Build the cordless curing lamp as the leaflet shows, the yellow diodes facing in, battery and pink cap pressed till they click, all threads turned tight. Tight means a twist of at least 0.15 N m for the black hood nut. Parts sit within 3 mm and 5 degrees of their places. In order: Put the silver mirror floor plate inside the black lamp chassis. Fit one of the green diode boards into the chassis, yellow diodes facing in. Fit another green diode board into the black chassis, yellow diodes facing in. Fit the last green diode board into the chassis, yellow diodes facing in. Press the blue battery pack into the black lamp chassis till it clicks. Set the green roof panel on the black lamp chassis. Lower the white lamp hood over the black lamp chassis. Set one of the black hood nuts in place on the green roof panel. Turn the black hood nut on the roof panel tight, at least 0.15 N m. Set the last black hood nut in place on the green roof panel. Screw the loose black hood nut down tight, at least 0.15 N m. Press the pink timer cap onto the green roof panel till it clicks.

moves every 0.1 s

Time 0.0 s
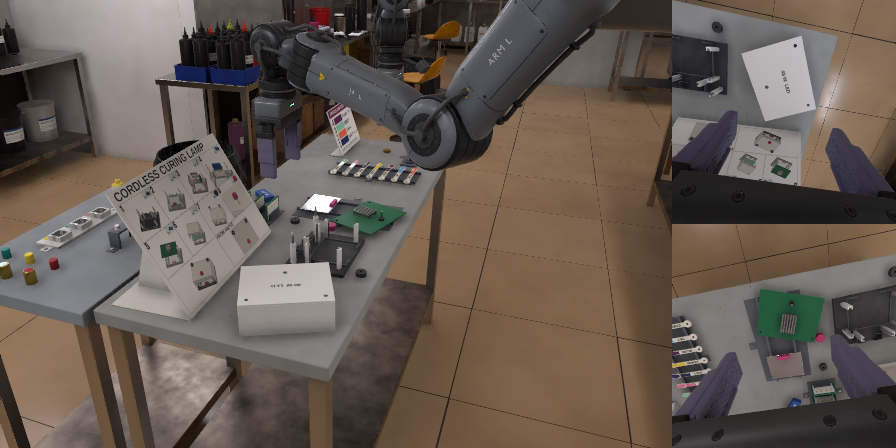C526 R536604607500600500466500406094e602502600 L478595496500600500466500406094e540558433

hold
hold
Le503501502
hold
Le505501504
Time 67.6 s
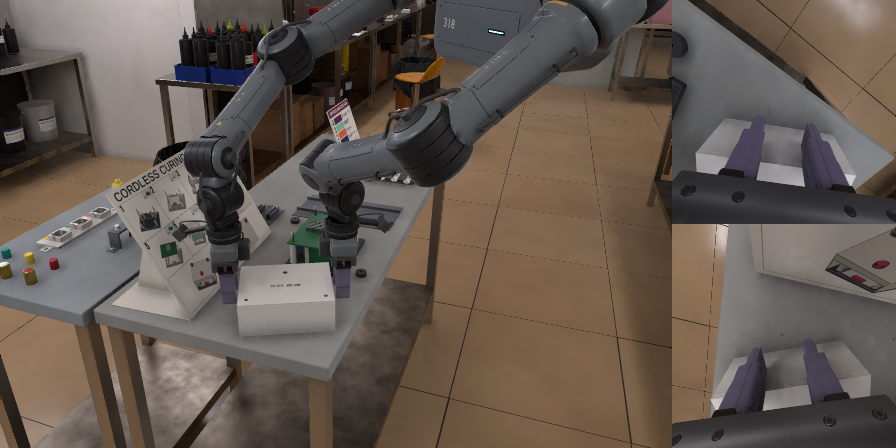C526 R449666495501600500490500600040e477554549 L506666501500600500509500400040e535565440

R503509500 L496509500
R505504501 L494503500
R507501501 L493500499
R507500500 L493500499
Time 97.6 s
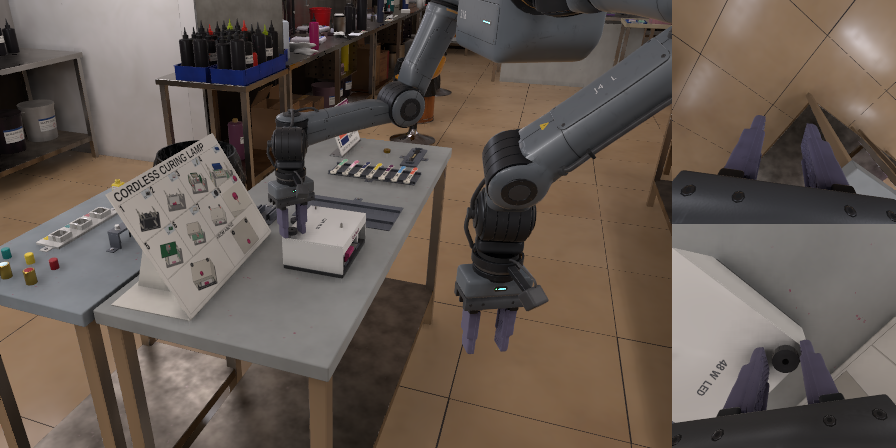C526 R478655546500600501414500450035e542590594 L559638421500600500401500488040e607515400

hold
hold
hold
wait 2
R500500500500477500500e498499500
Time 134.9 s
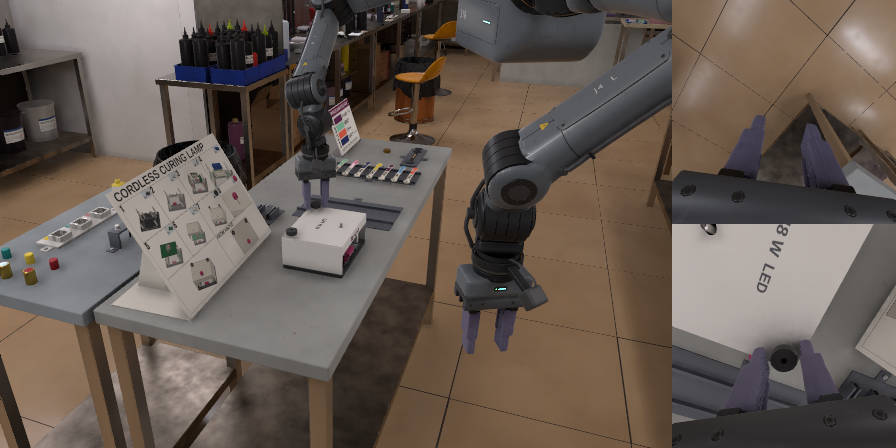C526 R490654583500600500406499465034e501536639 L558638421500600500401500488040e607515400

R500500500500445499500
R500500500500449500500
R500500500500468500500
R501500500
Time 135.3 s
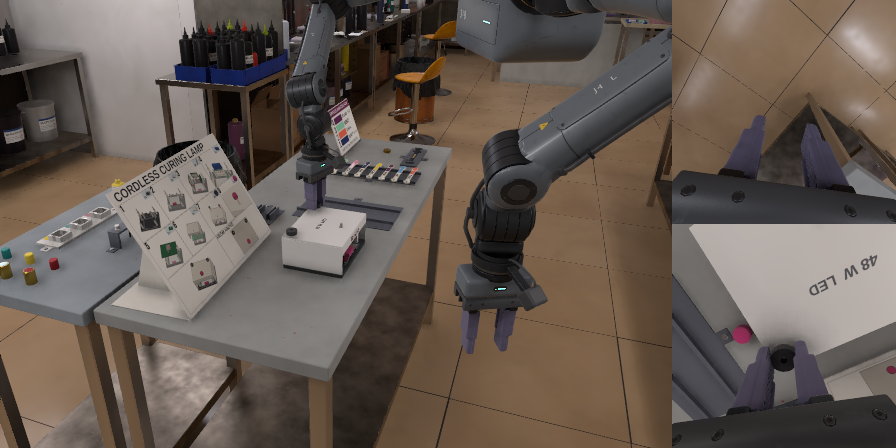C526 R490654583500600500443500418024e499532635 L558638421500600500401500488040e607515400

hold
R501500500500500500493
hold
hold
R501500500500525500500
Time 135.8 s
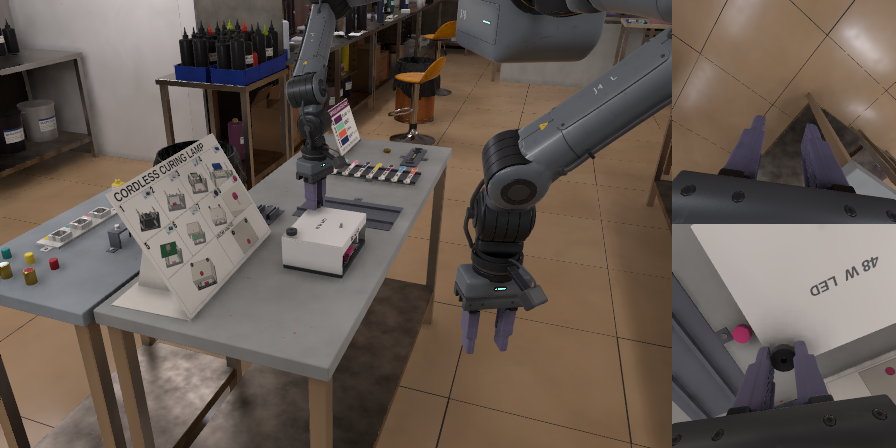C526 R490654583500600500443500418024e499532635 L558638421500600500401500488040e607515400

R501500500500550500500
R501500500500558500500
R501500500500559499500e507512508
R500500500500559499500
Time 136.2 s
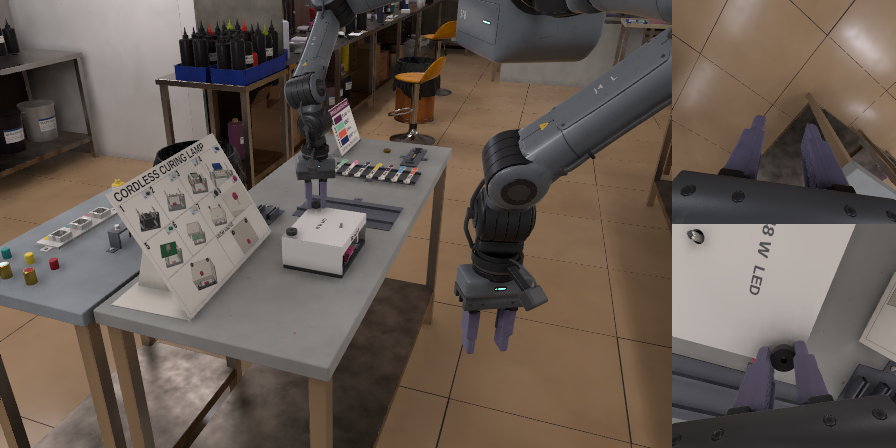C526 R490654583500600500400500496024e502537639 L558638421500600500401500488040e607515400

R500500500500559500500
R500500500500559500500
R500500500500559500500
R500500500500559500500
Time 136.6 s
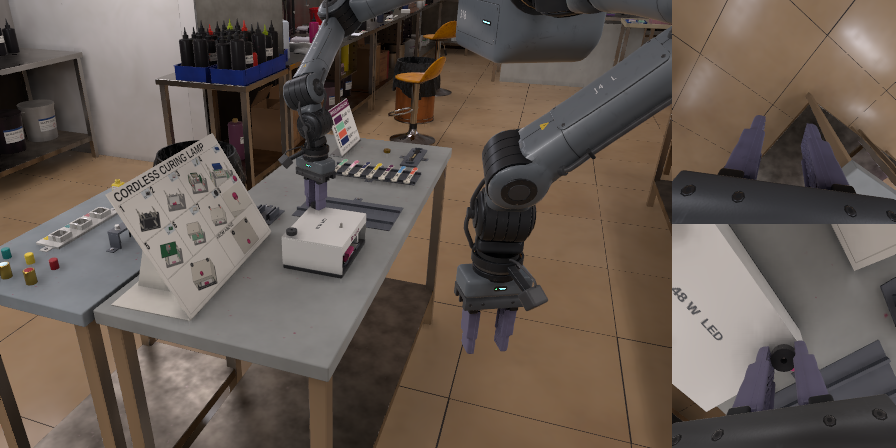C526 R490654583500600500435500576024e506543643 L559638421500600500401500488040e607515400

R500500500500558500500
R500500500500558500500e507510504
R500500500500559500500
R500500500500559500500
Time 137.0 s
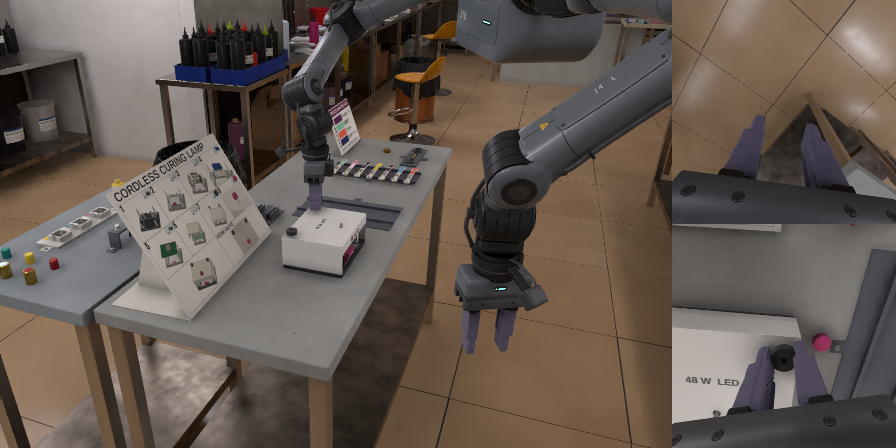C526 R490654583500600500518500598024e509549644 L559638421500600500401500488040e607515400

R500500500500558500500
R500500500500558500500
R500500501500559500500
R500500501500559500500e506508501
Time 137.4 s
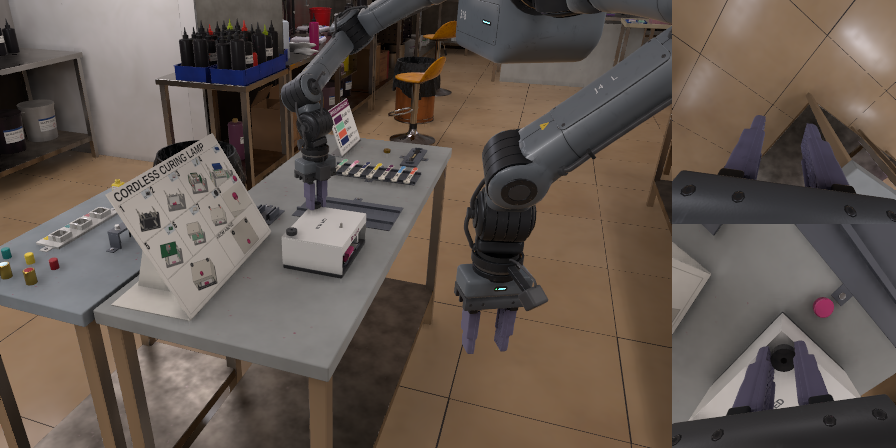C526 R490654583500600500588500548024e514554646 L559638421500600500401500488040e607515400

R500500501500558500500
R500500501500558500500
R500500501500558500500
R500500500500558500500
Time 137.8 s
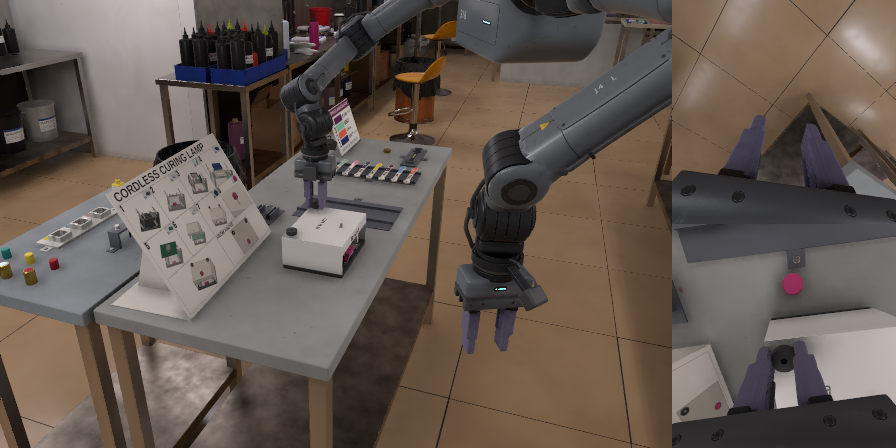C526 R490654583500600500593500462023e517558646 L559638421500600500401500488040e607515400

R500500500500559500500
R500500500500559500500
R500500500500558500500e506508499
R500500500500558500500
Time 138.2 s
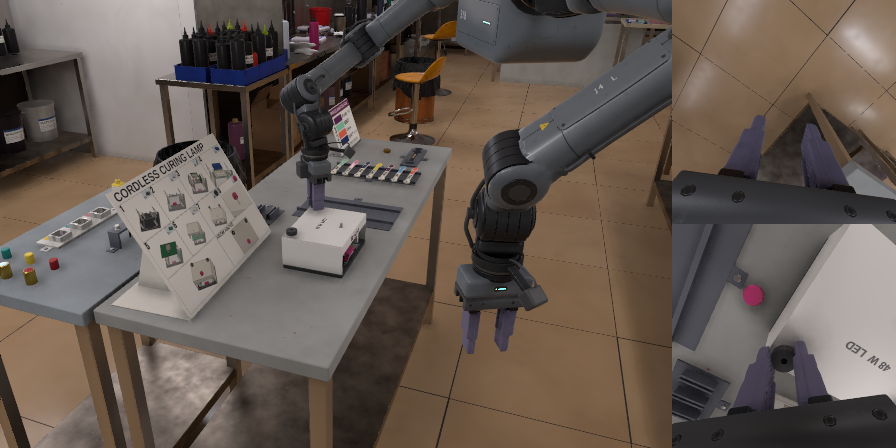C526 R490654583500600500529500404023e520563646 L559638421500600500401500488040e607516400

R500500500500555500512
R500500500500540500500
R500500500500522500500
R500500500500509500500
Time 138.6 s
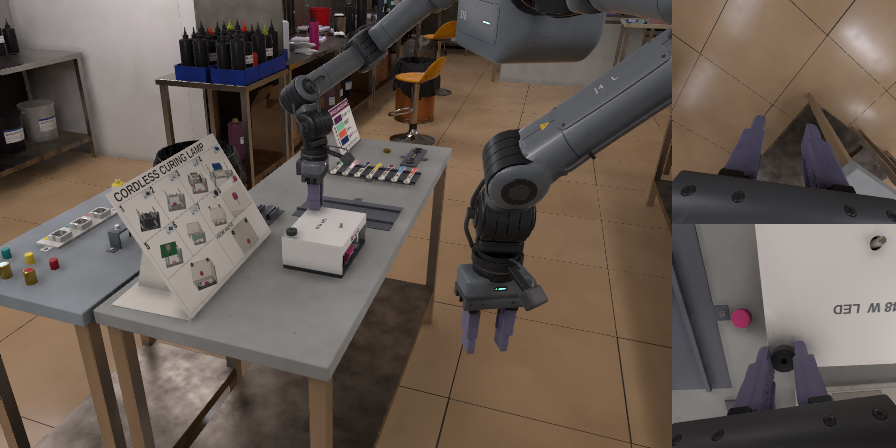C526 R490654583500600500478500402025e523566645 L558638421500600500401500488040e607516400

hold
R500500500
hold
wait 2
R500500500500477500500
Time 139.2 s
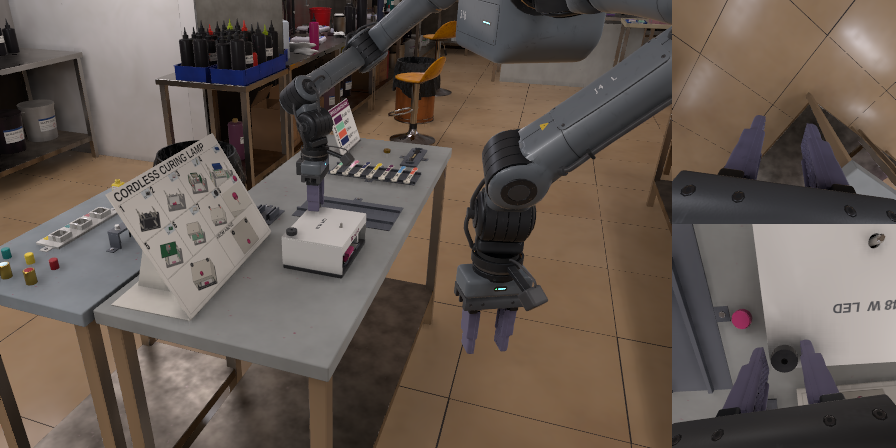C526 R490654583500600500482500402035e523566645 L559638421500600500401500488040e607516400

R500500500500453500500
R500500500500445500500e491488502
R500500500500445500500
R500500501500445500500
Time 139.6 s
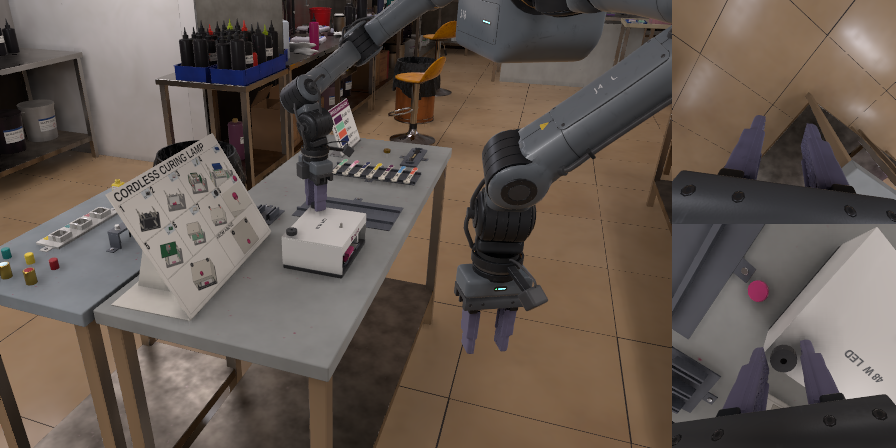C526 R490654583500600500560500420035e520562646 L558638421500600500401500488040e607515400

R500500501500445500500
R500499500500445500500
R499499499500445500500
R500500500500445500500e490488499
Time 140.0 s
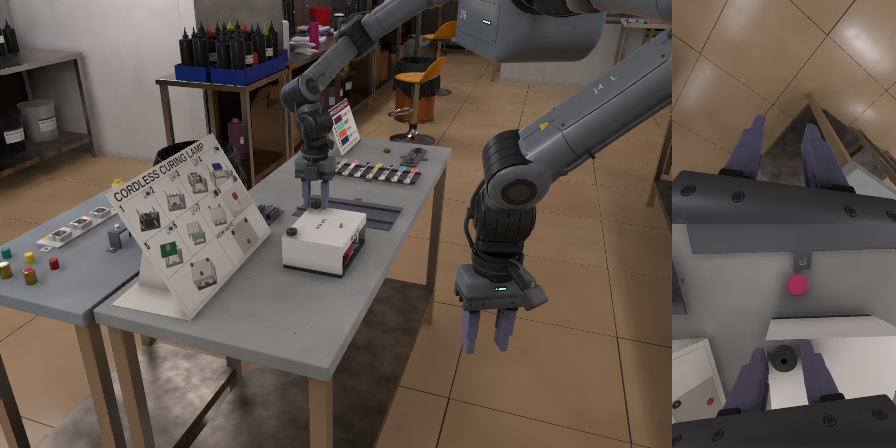C526 R490654583500600500600500492035e517558646 L559638421500600500401500488040e607515400

R500500500500445500500
R500500500500445500500
R500500499500445500500
R500500500500444500500
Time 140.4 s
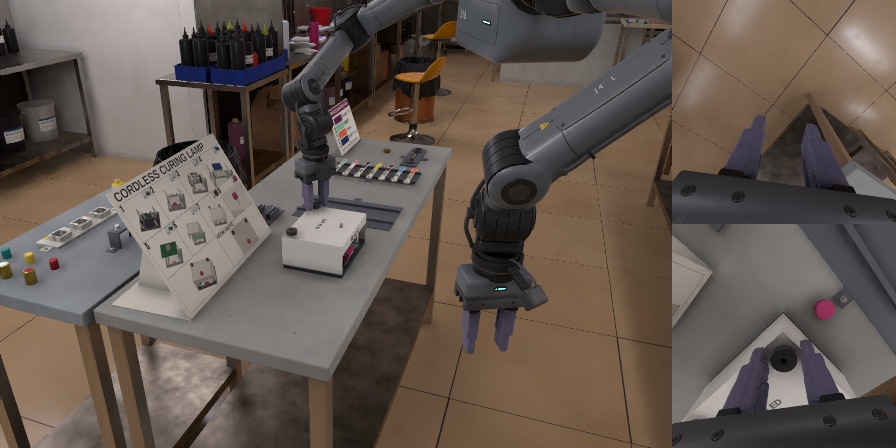C526 R490654583500600500572500569035e513553646 L558638421500600500401500488040e607515400

R500499500500444500500
R500499500500445500500
R500500500500445500500e491487496
R500500500500445500500
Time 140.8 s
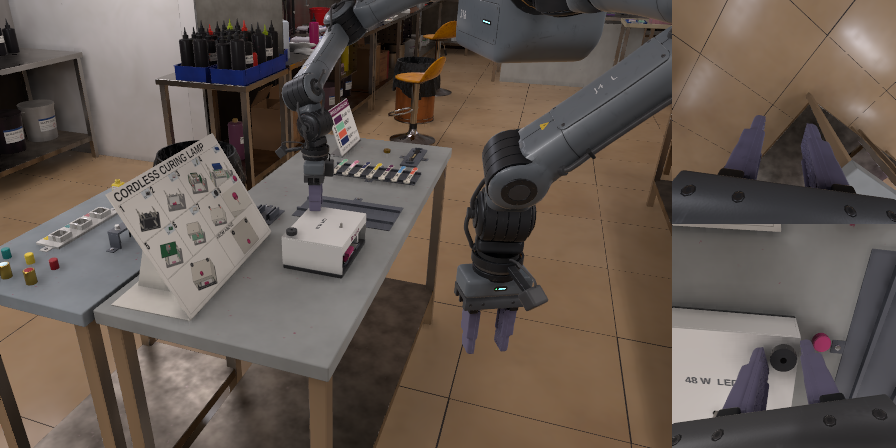C526 R490654583500600500496500600035e510549645 L559638421500600500401500488040e607515400

R500500500500445500500
R500500500500445500500
R500500500500445500500
R500500500500445500500
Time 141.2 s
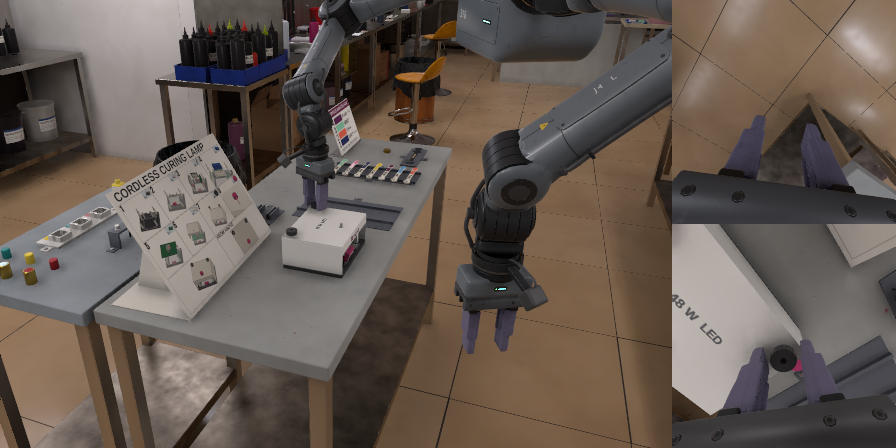C526 R490654583500600500423500564035e506544643 L558638421500600500401500488040e607515400

R501500500500445500500e491486494
R500499500500445500500
R499499500500445500500
R500500500500445500500
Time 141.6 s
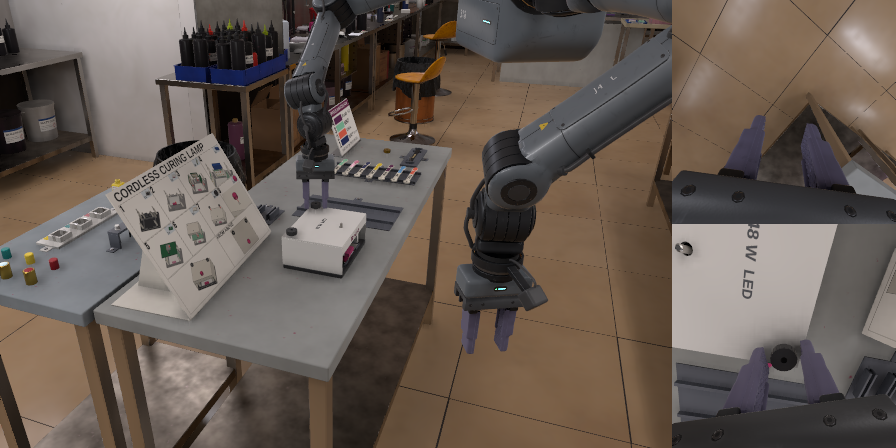C526 R490654583500600500401500485035e502538640 L558638421500600500401500488040e607515400

R500500500500445500482
R500500500500445500500
R500500500500448500500
R500500500500468499500
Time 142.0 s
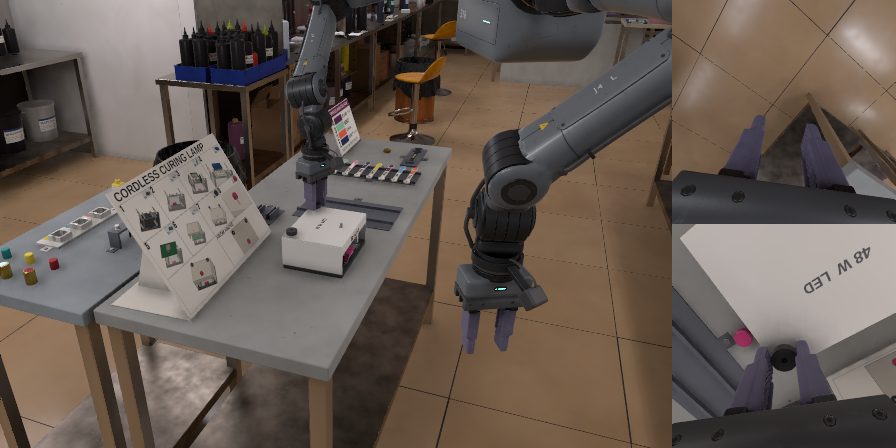C526 R490654583500600500440500420025e499533636 L558638421500600500401500488040e607515400

R500500500500489500500
hold
hold
R500500500500500500492
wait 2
R500500500500525500500e502504503
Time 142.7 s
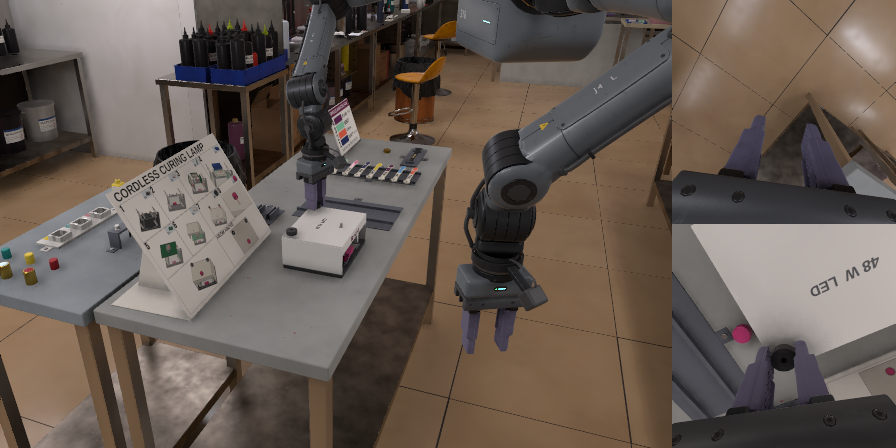C526 R490654583500600500443500418025e499532636 L558638421500600500401500488040e607515400

R500500500500550500500
R500500500500558500500
R500500500500558500500
R500500500500558500500
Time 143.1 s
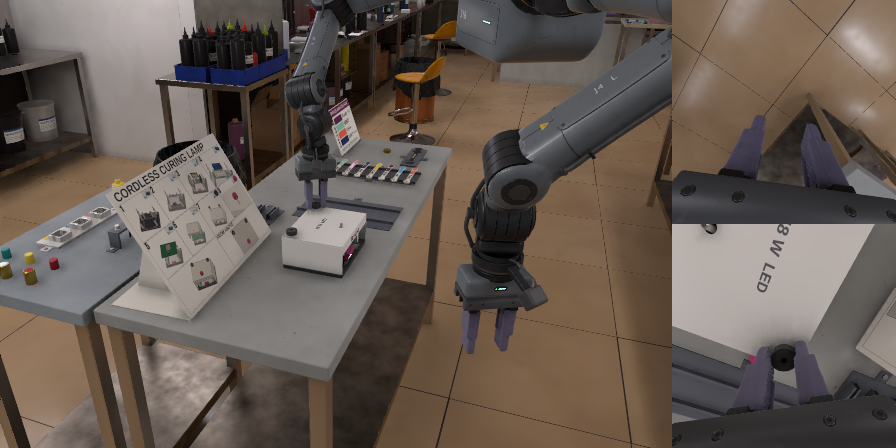C526 R490654583500600500401500485025e502538639 L559638421500600500401500488040e607515400

R500500500500559500500
R500500500499559500500
R500500500499558500500e507511505
R500500500500558500500
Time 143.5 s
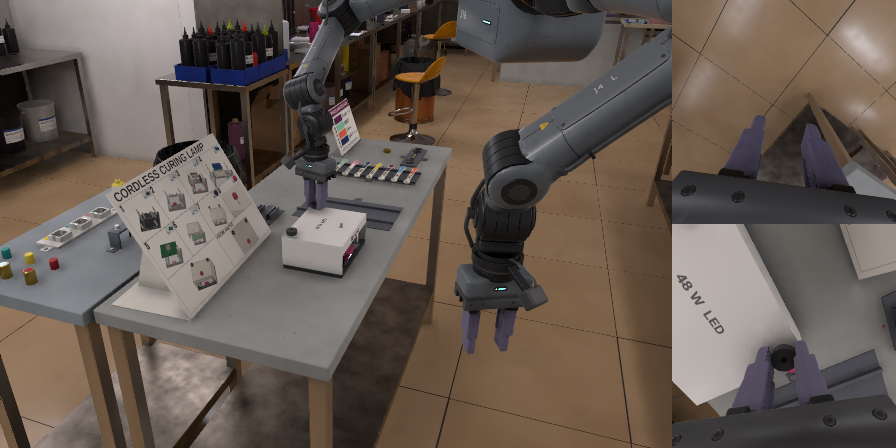C526 R490654583500600500426500568025e506543643 L559638421500600500401500488040e607515400

R500500500500559500500
R500500500500559500500
R500500500500558500500
R500500500500558500500
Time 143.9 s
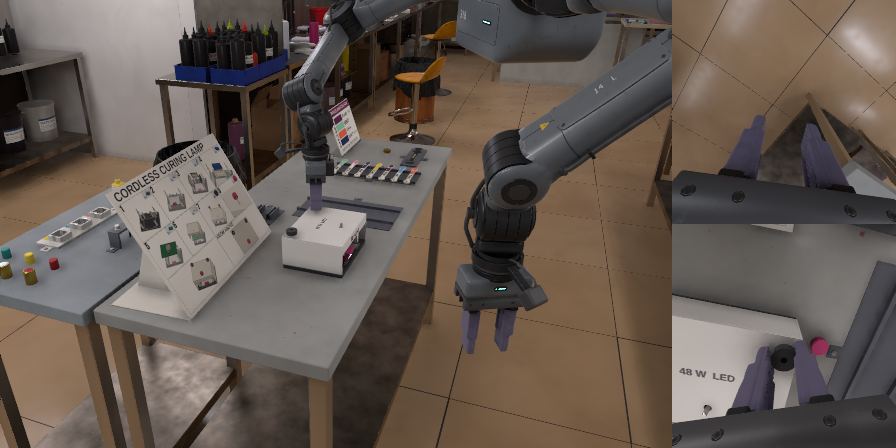C526 R490654583500600500507500600025e510549644 L558638421500600500401500488040e607515400

R500500500500558500500
R500500500500559500500e507508503
R500500500500559500500
R500500500500558500500
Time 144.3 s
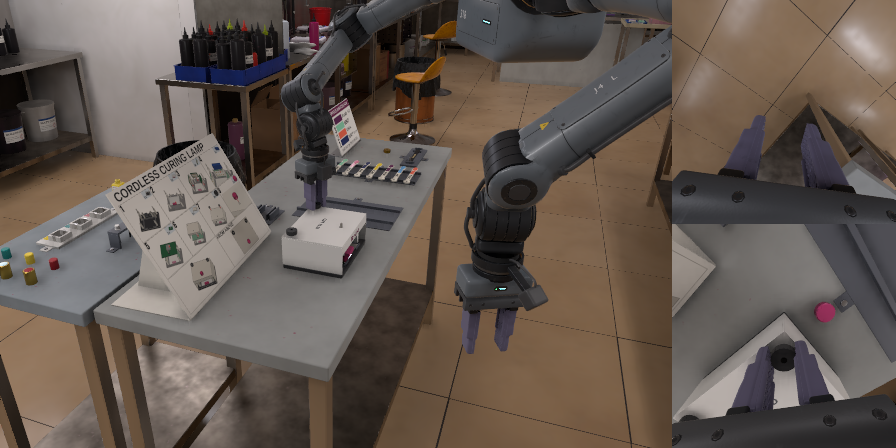C526 R490654583500600501582500557025e513554645 L558638421500600500401500488040e607515400

R500500501500558500500
R500500501500559500500
R500500501500559500500
R500500501500558500500e507508501
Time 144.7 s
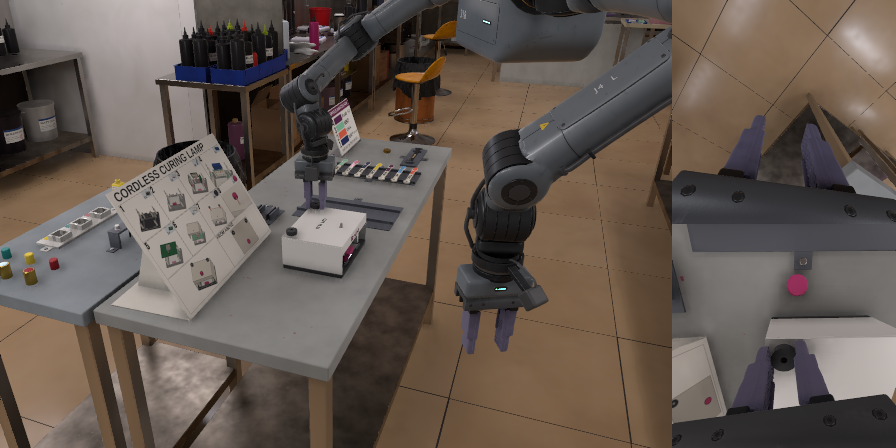C526 R490654583500600500596500472025e517559646 L559638421500600500401500488040e607515400

R500500500500558500500
R500500500500558500500
R500500500500558500500
R500500500500559500500
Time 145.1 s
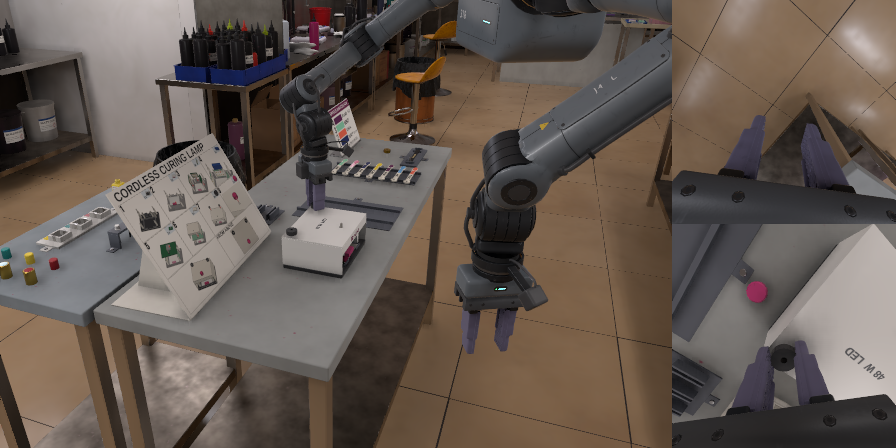C526 R490654583500600500539500408025e521563646 L558638421500600500401500488040e607515400

R500500500500556500510e506508499
R500500500500540500500
R500500500500522500500
R500500500500509500500
